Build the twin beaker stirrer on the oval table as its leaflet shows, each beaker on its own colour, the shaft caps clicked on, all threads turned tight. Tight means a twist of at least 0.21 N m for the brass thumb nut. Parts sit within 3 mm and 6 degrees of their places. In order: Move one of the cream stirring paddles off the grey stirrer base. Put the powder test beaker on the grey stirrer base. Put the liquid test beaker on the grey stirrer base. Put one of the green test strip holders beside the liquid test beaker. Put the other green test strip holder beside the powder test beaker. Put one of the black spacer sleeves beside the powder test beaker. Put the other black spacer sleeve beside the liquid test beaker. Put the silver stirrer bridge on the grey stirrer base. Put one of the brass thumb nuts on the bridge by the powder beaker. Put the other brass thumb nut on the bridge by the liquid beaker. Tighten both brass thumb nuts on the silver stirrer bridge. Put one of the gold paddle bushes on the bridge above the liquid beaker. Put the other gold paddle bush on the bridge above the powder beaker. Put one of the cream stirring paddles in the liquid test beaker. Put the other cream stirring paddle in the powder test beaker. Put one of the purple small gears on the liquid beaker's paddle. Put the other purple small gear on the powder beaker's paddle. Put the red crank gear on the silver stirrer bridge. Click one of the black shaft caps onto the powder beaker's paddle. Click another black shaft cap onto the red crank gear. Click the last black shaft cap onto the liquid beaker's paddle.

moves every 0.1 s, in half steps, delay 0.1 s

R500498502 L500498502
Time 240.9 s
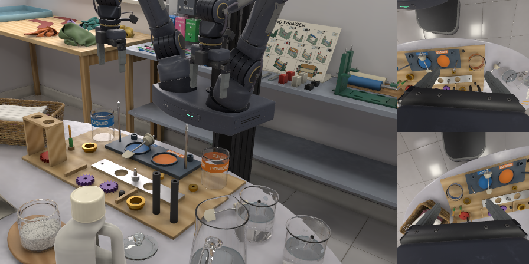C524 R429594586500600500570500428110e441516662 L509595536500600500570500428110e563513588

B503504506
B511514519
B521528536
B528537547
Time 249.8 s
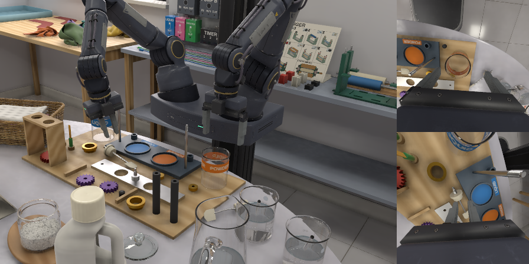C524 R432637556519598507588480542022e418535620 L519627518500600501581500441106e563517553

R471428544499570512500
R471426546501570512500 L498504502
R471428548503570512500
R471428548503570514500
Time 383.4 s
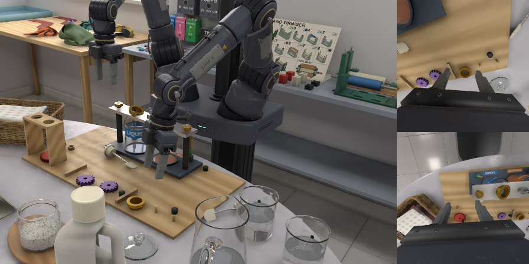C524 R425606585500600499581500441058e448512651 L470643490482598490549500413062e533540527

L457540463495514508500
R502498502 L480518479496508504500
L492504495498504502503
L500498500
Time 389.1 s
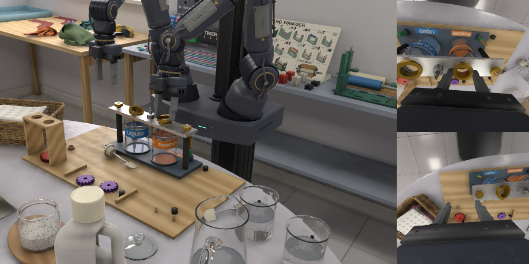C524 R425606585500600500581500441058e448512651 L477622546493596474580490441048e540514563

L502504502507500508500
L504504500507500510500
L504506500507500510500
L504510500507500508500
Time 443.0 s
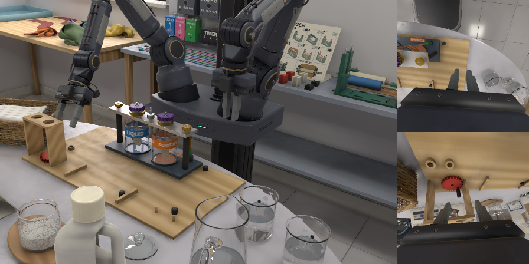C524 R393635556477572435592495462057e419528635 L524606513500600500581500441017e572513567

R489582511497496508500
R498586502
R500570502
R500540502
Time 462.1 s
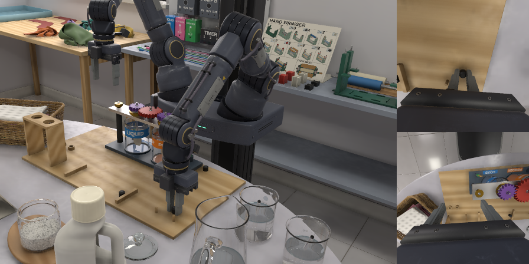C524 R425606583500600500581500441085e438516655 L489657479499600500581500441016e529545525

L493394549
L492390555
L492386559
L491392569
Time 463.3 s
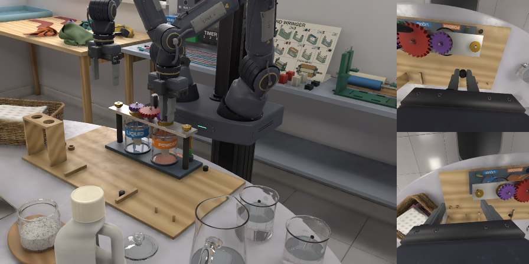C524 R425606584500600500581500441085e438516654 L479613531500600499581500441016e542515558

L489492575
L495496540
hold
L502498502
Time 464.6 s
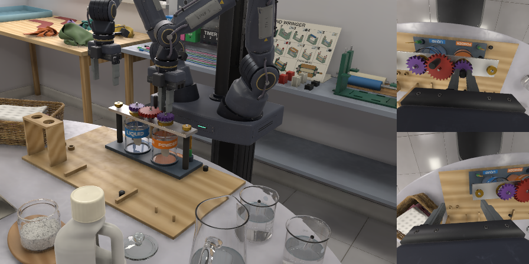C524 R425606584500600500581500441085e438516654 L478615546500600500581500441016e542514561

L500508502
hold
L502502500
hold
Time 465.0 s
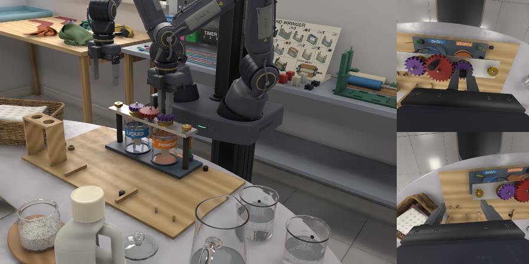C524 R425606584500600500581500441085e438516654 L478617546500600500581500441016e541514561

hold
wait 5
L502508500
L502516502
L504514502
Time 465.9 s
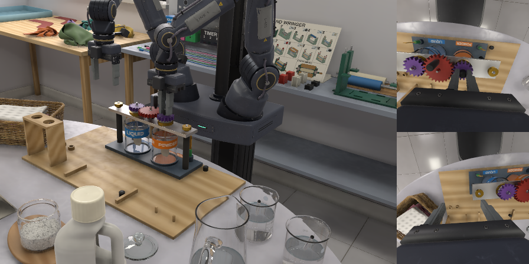C524 R425606584500600500581500441085e438516654 L478618546499600500581500441016e541514560

hold
hold
L502502502
L500494502
L500492502
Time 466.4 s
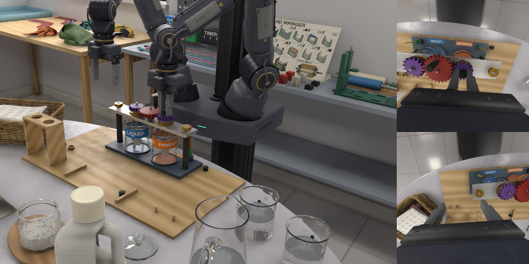C524 R424606584500600500581500441085e438516654 L478618546500600500581500441016e541514561

hold
hold
hold
L502502502
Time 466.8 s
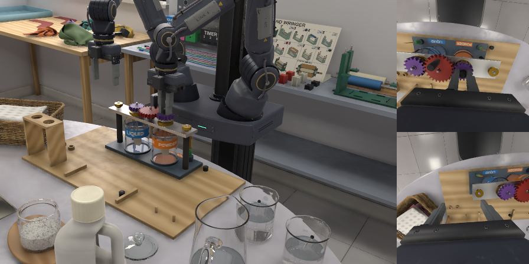C524 R425606584500600500581500441085e438516654 L477617546500600500581500441016e541514561

L502504502500500500510
L502502502500500500509
hold
hold
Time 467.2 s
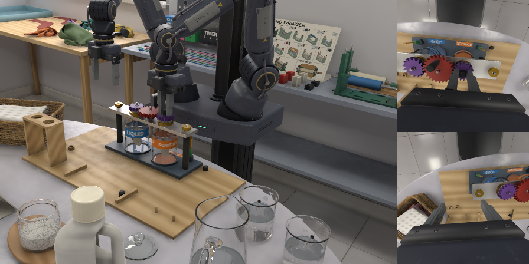C524 R425606584500600500581500441085e438516654 L478617546500600500581500441026e541514561

R500498502 L500496500
R489498511 L500474500
R477498520500502500500 L500454496500506500500
R473498522 L486456471500528500500
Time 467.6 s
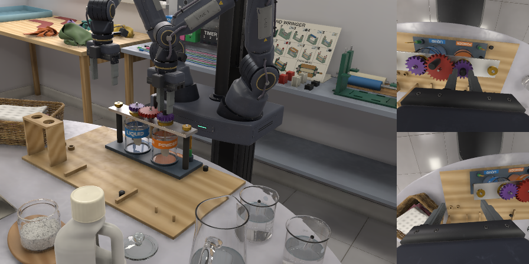C524 R422606585500600500581500441085e438515656 L477613546500600500580500440025e543514561

R475500520 L470474442500554500503
R485500513 L459492425500568500500
L456498421500574500500
L458498421500574500500
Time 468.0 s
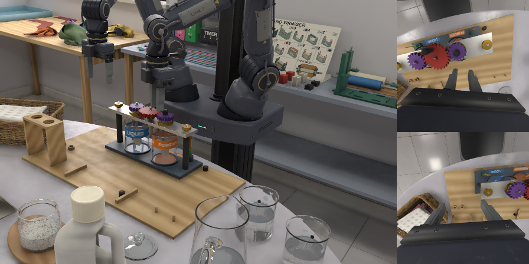C524 R418606588500600500581500441085e439515657 L470610532500600500546500411028e537518554

L458500423500572500500
L458510423498572502500
L458528423498574502500
L463558428498566500500
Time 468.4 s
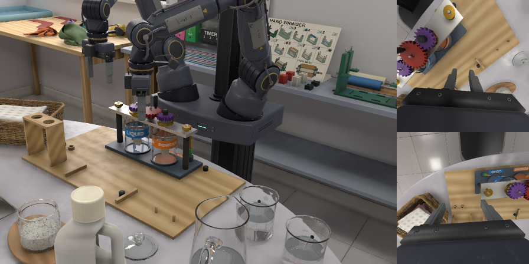C524 R419606588500600500581500441085e439515657 L461612515500600501496501400028e529526543

L466584438498558500500
L472604450498548502500
L477612458498542502503
L479612463498536502500
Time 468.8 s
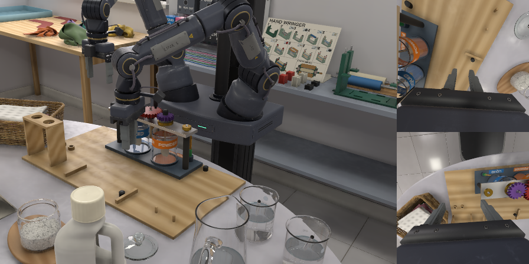C524 R419606588500600500581500441085e439515657 L455632503500600500461500408028e520540533

L480612465500534500500
L484590471500528500500
L488568479498522502500
L495536488
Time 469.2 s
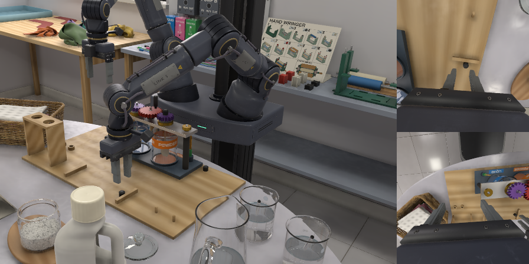C524 R418606588500600500581500441085e439515657 L451652497500600501442501418031e513554526

hold
L500498500500500500500
hold
hold
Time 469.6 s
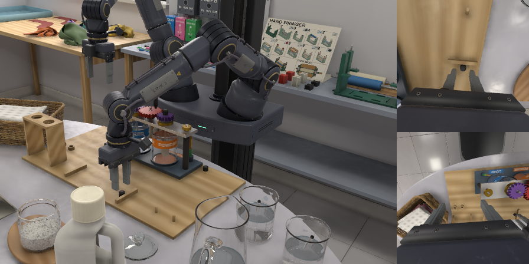C524 R419606588500600500581500441085e439515657 L451653496500600500441500419031e513556525

hold
L502514502
L502528502
L502534502498500500500
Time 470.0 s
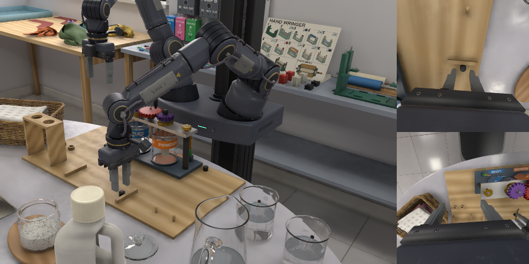C524 R419606588500600500581500441085e439515657 L451656497500600500441500419031e512557525

L502528502
L502518502
hold
hold
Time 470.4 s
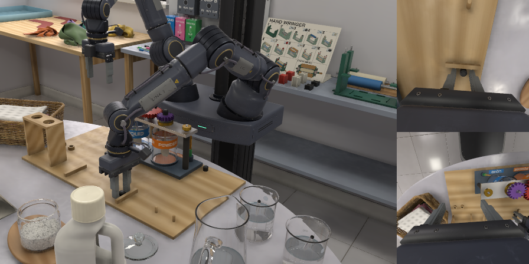C524 R419606588500600500581500441085e439515657 L451660497500600499441500419031e511559525

L502498500500500500469
hold
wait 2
L500498502
hold
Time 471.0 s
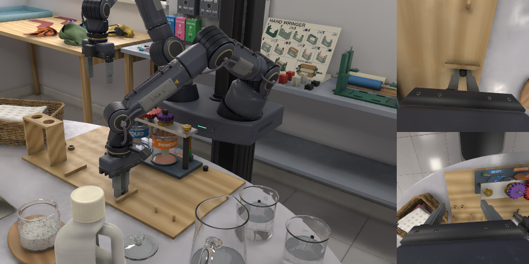C524 R419606588500600500581500441085e439515657 L451660496500600499441500419016e511559525

hold
hold
L502474504500498500500
L505448508500496500500
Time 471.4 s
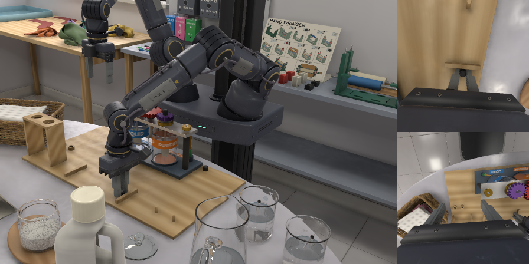C524 R419606588500600500581500441085e439515657 L451659497500600500441500419016e511558525

L506418522500488500500
L509402537500482500500
L511392545500478500500
L513392547500476500500
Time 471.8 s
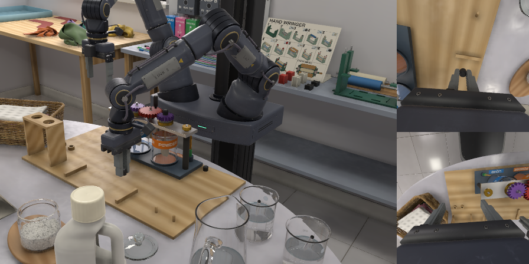C524 R419606588500600500581500441085e439515657 L452640503500600499451499413016e516545531

L514392553502472500500
L514396561502470500500
L517410577502460500500
L523430593500452500500
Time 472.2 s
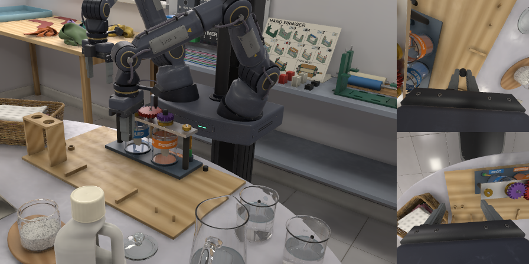C524 R419606588500600500581500441085e439515657 L454621513500600499468499405016e521534538

L525456604500444500500
L526476612502442500500
L528488616502440498500
L528490616500440498500
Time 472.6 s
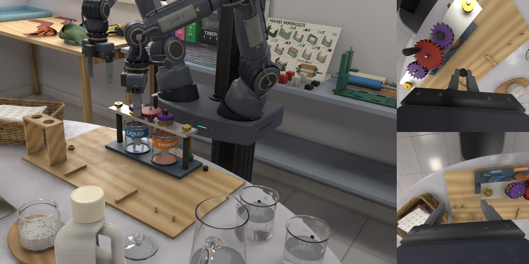C524 R419606588500600500581500441085e439515657 L459613538500600499513499401016e529520553

L523492597500448500500
L517494571502462500500
L511496537502478500500
hold
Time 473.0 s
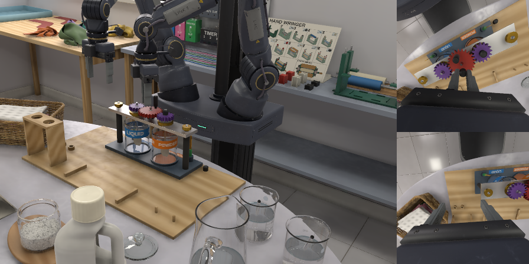C524 R419606588500600500581500441085e439515657 L463612554500600500540499408016e531516561

L502498502
hold
L504500502
L510508503
L514516505500502500500
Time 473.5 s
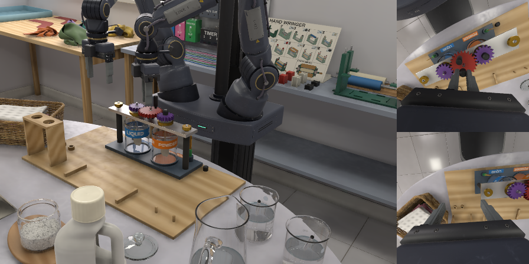C524 R418606588500600500581500441085e439515657 L463612554500600500541500409016e532516561

L512514503
L506510502
L502510500
L502510500
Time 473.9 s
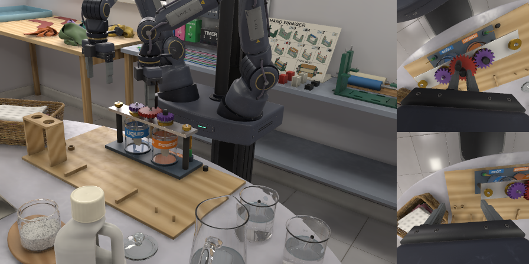C524 R419606588500600500581500441085e439515657 L465615555501600500540500408016e531516561

L502506500
L502504502
hold
hold
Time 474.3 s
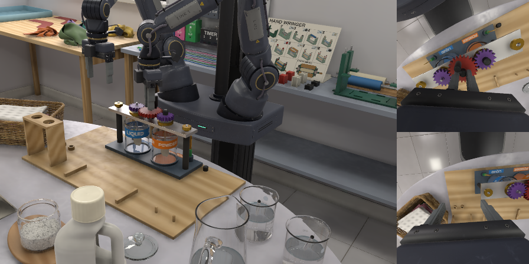C524 R419606588500600500581500441085e439515657 L465617555501600500540500408016e531517560

hold
L502508500
L502516500
L502516502
hold
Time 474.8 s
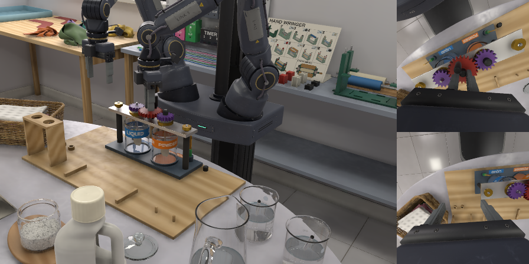C524 R419606588500600500581500441085e439515657 L465618554500600500540500408016e530517560

hold
hold
L502500502
L502494502
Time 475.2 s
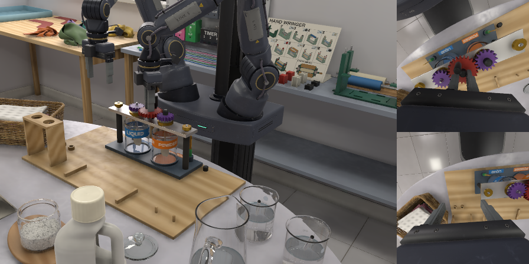C524 R419606588500600500581500441085e439515657 L465618554500600500540500408016e530517560

hold
hold
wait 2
L502496502
L502498502500500500510
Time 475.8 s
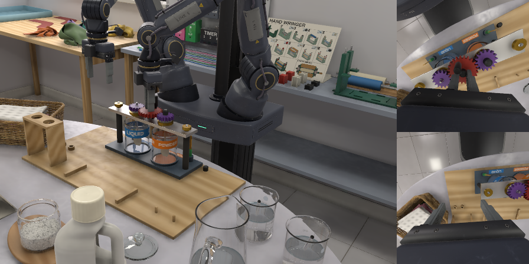C524 R419606588500600500581500441085e439515657 L465618554500600500540500408016e530517560

L502498502500500500509
hold
hold
L502496500
L502476500
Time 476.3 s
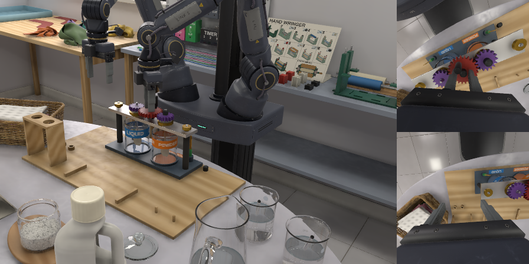C524 R419606588500600500581500441085e439515657 L465618555500600500540500408025e530517560

L502454498
L499444486500502502500
L494450466498504502500
L485464429498506502500
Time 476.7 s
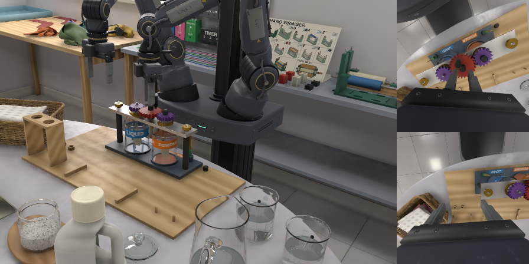C524 R419606588500600500581500441085e439515657 L464609553500600500539500408025e534516561

L481476399498510504500
L486484383498516506500
L500486382497526510503
L531490396495542518500
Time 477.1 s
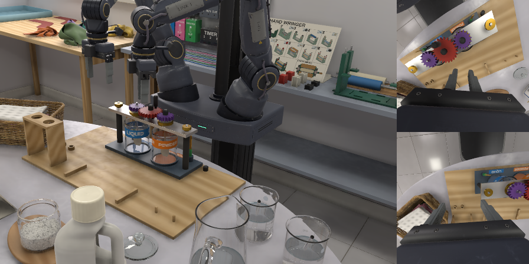C524 R418606588500600500581500441085e439515657 L461604535497600499533500405025e534518555

L564490415496554524500
L588494440498562528500
L597498457502566528500
L602508471504568528500
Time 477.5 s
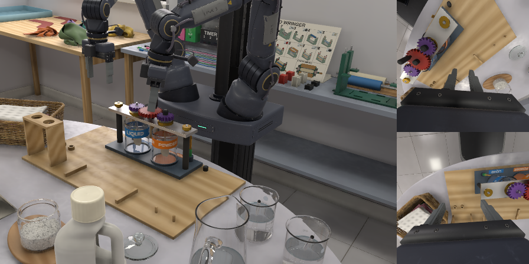C524 R419606588500600500581500441085e439515657 L475603516479598502491500400028e554518550

L601520483506566526503
L589548506507552520500
L574576531507538514500
L556594550505522508500
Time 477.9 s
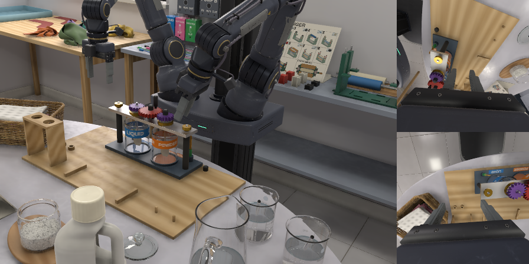C524 R419606588500600500581500441085e439515657 L494610514467593518452500412031e566519550

L542598557502512504500
L536600560500508502500
L534600560500506502500
L534598560502506502500
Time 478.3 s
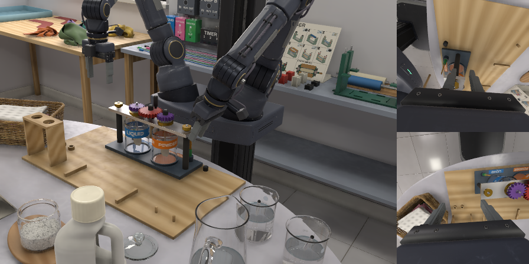C524 R419606588500600500581500441085e439515657 L503631526466591522444499417031e567522545

L534596558502506500500
L529580548500504500500
L523560538500504500500
L514530521
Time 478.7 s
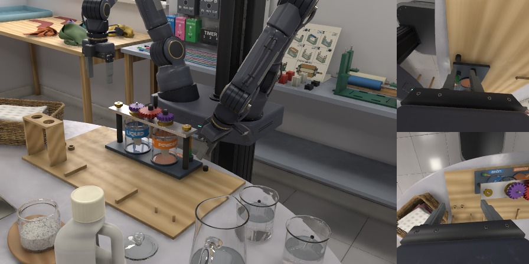C524 R419606588500600500581500441085e439515657 L509650537466591525441500419031e566530535

hold
hold
L500498500
hold
hold
